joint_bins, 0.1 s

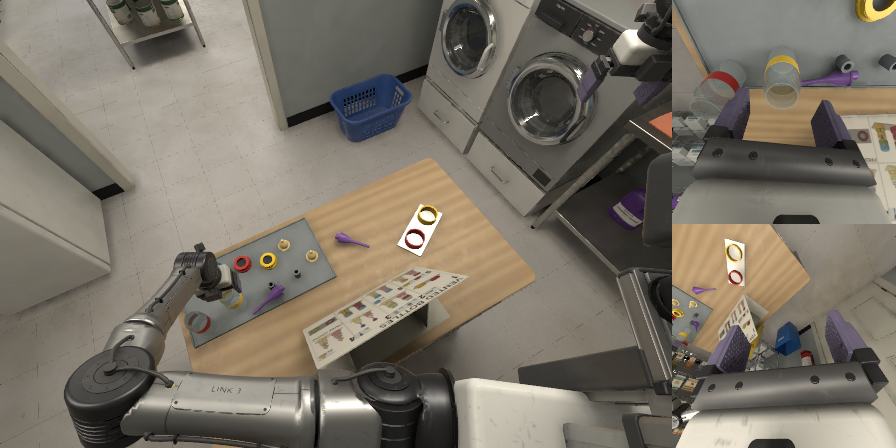R joints 129 16 -121 54 -50 98 -149, 622 -163 583, 0 0 -100, 0 -100 0, 94. L joints 38 104 -75 97 98 -54 16, 269 670 159, 0 -1 -100, 40 -92 0, 77. Torso joints 552. Base. Camera 47 287 1002, 48 10 -87, 13 -99 -4

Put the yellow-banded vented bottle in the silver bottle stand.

128 128 128 128 128 128 128 255 127 126 126 126 127 130 128 209 128 128 128 128
